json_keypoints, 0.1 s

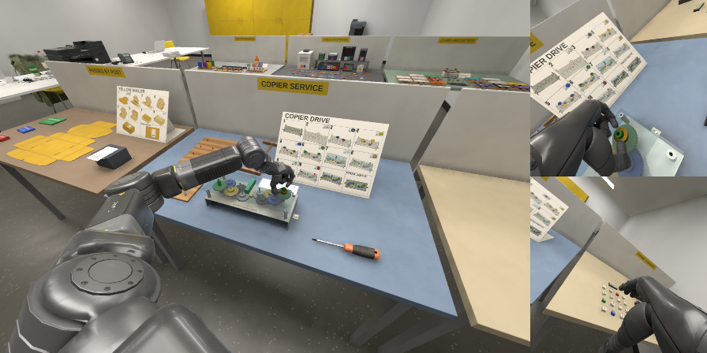R 406 -412 222, 42 2 -91, 91 5 42, 96, tips 15 -12 123, 21 106 124, 4 106 125, -13 107 122, -28 104 102. L 523 316 104, -2 -14 -99, -99 16 0, 14, tips 18 -26 106, 17 -67 108, 7 -43 71, -10 -40 63, -21 -39 57. Base. Head 37 38. Camera 78 52 597, 61 47 -64, 60 -80 -2
{"right": {"points": [355.1, -414.2, 331.3, 353.0, -414.3, 198.0, 458.1, -409.1, 246.8], "thumb": [15.0, -12.1, 123.1], "index": [21.1, 105.7, 124.2], "middle": [4.0, 106.3, 125.3], "ring": [-12.5, 106.7, 121.6], "little": [-28.2, 104.4, 102.2]}, "left": {"points": [525.7, 332.8, 223.0, 506.1, 319.2, 104.2, 539.5, 313.8, 104.1], "thumb": [17.7, -26.0, 106.4], "index": [17.4, -66.5, 108.1], "middle": [6.6, -43.3, 71.0], "ring": [-9.6, -40.2, 62.8], "little": [-21.3, -39.2, 57.1]}, "base": [0.0, 0.0, 0.000], "head": [0.645, 0.662]}

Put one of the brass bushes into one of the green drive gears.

{"right": {"points": [355.0, -414.1, 331.2, 353.0, -414.3, 197.9, 458.0, -409.1, 246.8], "thumb": [14.9, -12.0, 123.1], "ring": [-12.6, 106.7, 121.6]}, "left": {"points": [525.8, 332.8, 222.6, 509.0, 318.7, 103.8, 536.8, 314.2, 103.7], "thumb": [17.8, -30.2, 106.3], "index": [17.6, -62.0, 108.0], "middle": [6.6, -43.7, 74.0], "ring": [-9.7, -40.0, 65.9], "little": [-20.9, -38.8, 59.7]}, "base": [0.1, 0.3, 0.000]}
